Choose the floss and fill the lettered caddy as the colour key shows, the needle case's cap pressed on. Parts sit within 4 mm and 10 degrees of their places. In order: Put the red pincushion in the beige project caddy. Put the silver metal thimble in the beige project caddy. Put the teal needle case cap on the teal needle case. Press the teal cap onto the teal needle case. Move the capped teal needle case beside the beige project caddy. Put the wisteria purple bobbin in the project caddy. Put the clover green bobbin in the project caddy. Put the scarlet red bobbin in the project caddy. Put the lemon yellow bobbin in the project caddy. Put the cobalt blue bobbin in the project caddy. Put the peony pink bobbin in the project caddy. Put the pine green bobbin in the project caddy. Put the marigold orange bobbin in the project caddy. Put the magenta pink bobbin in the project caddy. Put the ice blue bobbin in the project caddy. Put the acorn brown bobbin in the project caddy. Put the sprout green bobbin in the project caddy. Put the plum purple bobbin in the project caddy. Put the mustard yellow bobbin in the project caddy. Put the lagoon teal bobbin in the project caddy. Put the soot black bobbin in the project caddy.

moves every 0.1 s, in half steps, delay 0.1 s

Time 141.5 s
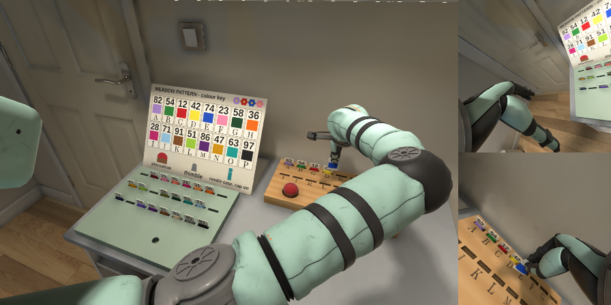C537 R569628417499600500541501591000t512534604i520541605m505544605e553566323 L382571363499600500536500407080t513510603i518411604m503410605e325527304

R529508514
R516508505
R506506500
hold
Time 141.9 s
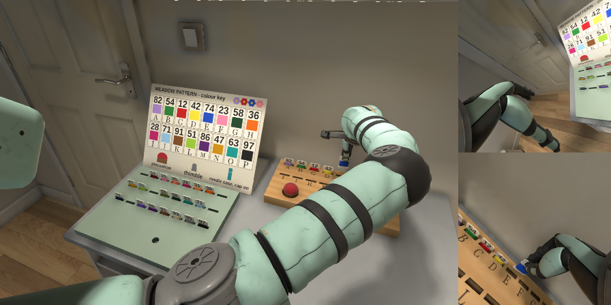C537 R577631420499600500541501591000t512534604i520541605m505544605e551569328 L382571363500600500536500407080t513510603i518411604m503410605e325527304

hold
hold
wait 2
R496494498
hold
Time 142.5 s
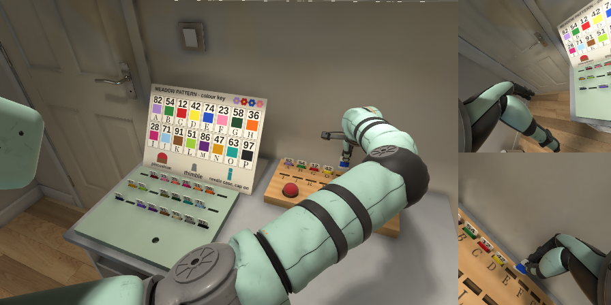C537 R577631420500600500541500591000t512534604i520541605m505544605e551569329 L382571363499600500536500407080t513510603i518411604m503410605e325527304

R496496498
hold
hold
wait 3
R498504496504510496500
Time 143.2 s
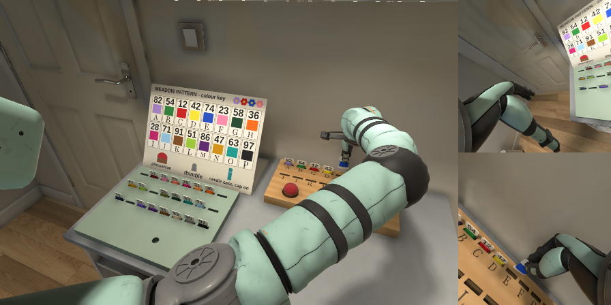C537 R577631420500600500541500591000t512534604i520541605m505544605e551569329 L382571363499600500536500407080t513510603i518411604m503410605e325527304

R498514494508518495500
R498520496510518495500
R496522496510516495500
R496522496
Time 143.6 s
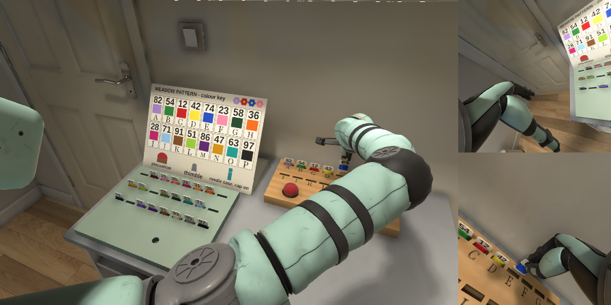C537 R577636420504600506553492585000t512534604i520542605m505544605e552569328 L382571363499600500536500407080t513510603i518411604m503410605e325527304

R498518498
R498514498500502500500
R498510496
R498510496
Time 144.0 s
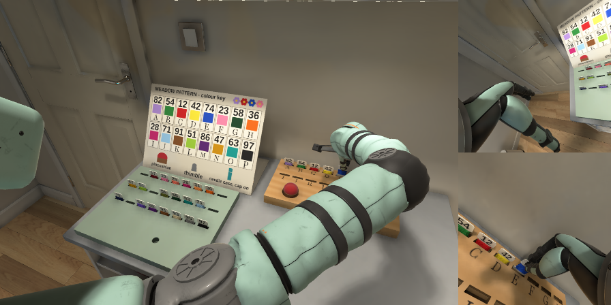C537 R577640420504600507554492584000t512534604i520542605m505544605e552570329 L382571363499600500536500407080t513510603i518411604m503410605e325527304

R498508498
R498506498
R498504498
R498500498
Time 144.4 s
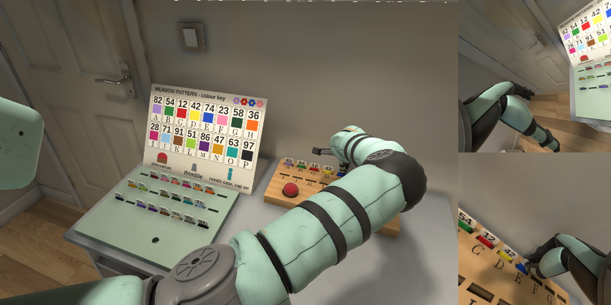C537 R577643420504600507554492584000t512534604i520542605m505544605e551571330 L382571363499600500536500407080t513510603i518411604m503410605e325527304

hold
hold
R498496498t502511496i499497499m499495497
R498498498t500499500i500501500m500499500
Rm500501500
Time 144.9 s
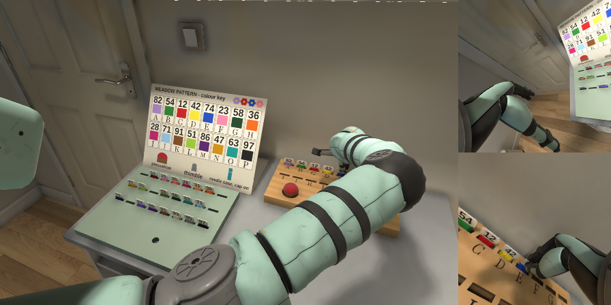C537 R577643420504600507554492584000t512534604i520542606m505544605e551571330 L382571363499600500536500407080t513510603i518411604m503410605e325527304

Rt500499500i500502501m500502500
R498494496t500499500i500503501m500503500
R498490496t500498500i501507502m500503500
R498480498t501493499i500512500m500507500
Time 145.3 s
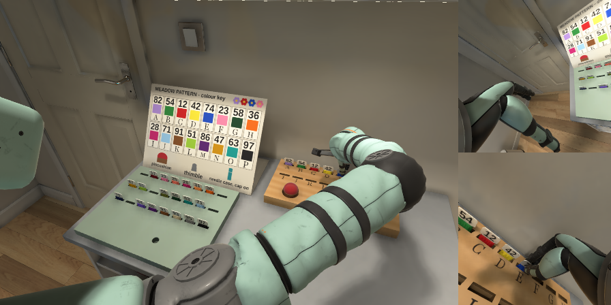C537 R577643420504600507554492584001t512531605i519543606m505546605e551571330 L382571363499600500536500407080t513510603i518411604m503410605e325527304

R496470496t501494500i500508499
R483466483t501497500i500506499
R466468466i500502499
R443476452500498500500
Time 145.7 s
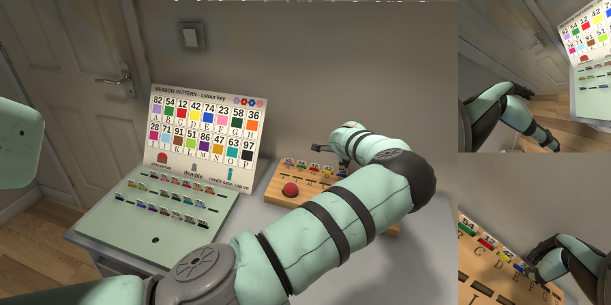C537 R575637418505600507554492584014t513526604i520553606m505552605e552569327 L382571363499600500536500407080t513510603i518411604m503410605e325527304

R424486442
R410492445498498502500
R401496451498496502500
R397498461498496502500
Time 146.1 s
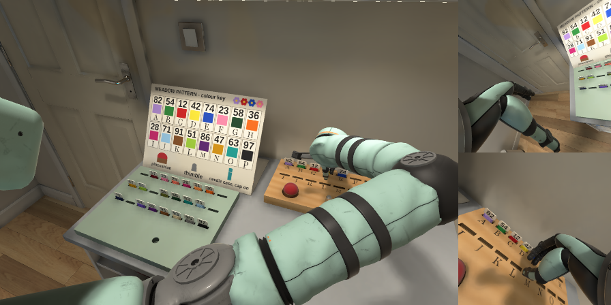C537 R558635407505600507553492585014t513526604i519553605m505553605e555563317 L382571363499600500536500407080t513510603i518411604m503410605e325527304

R394500470496496502500
R391498480496496502500i501500500
R391498486
R390498492498496502500
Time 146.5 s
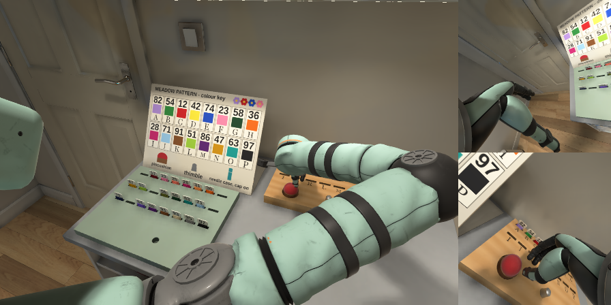C537 R532635401504600506550493586014t513526604i520552605m505553605e554563319 L382571363499600500536500407080t513510603i518411604m503410605e325527304

R390496500498496504500e478512559
R391496506496496502500
R391496510498496502500
R393498514498496502500
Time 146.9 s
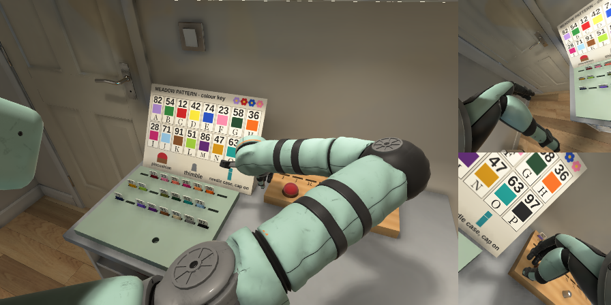C537 R508635403502600504548495588014t513526604i520552605m505553605e549567333 L382571363499600500536500407080t513510603i518411604m503410605e325527304

R394496519498496502500
R394496521498496502500
R394496525498496500500
R396496527500496500500
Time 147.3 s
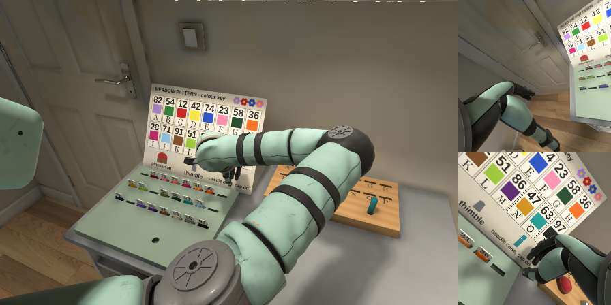C537 R488635407502600502546497589014t513526604i520552605m505553605e540570345 L382571363499600500536500407080t513510603i518411604m503410605e325527304

R398496529500496502500e419510562
R397496533500496502500
R397496533500496502500
R399496535500496502500
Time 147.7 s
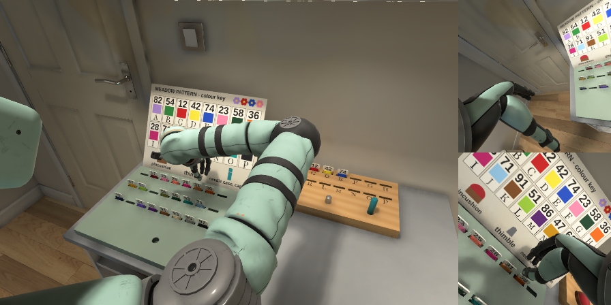C537 R462635416501600501543499590014t513526604i520552605m505553605e518573362 L382571363499600500536500407080t513510603i518411604m503410605e325527304

R401498537500496502500
R409500536
R419504532
R434510527502498502500
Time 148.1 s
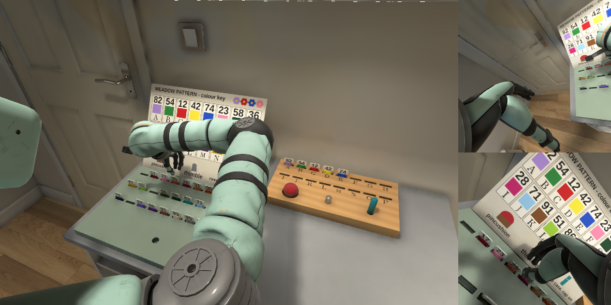C537 R444636423501600500542500591014t513526604i520552605m505553605e502576368 L382571363500600500536500407080t513510603i518411604m503410605e325527304

R450516521
R471518512
R490516505
R500508502
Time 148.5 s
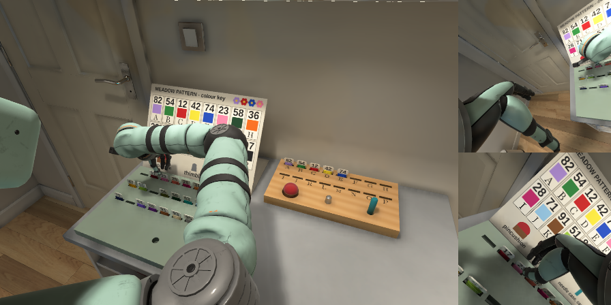C537 R434640427500600500541500591014t513526604i520552605m505553605e490580370 L382571363500600500536500407080t513510603i518411604m503410605e325527304

hold
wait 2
R500498498
hold
hold
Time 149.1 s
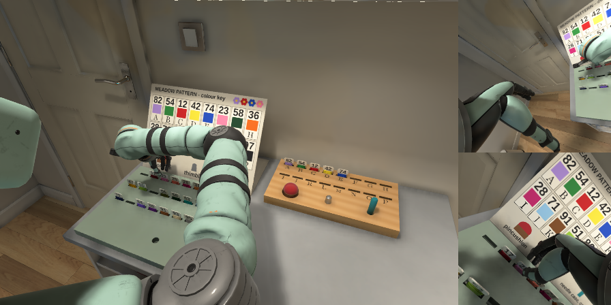C537 R434641427500600500541500591014t513526604i520552605m505553605e489581370 L382571363500600500536500407080t513510603i518411604m503410605e325527304

hold
hold
R502496498
R504496498
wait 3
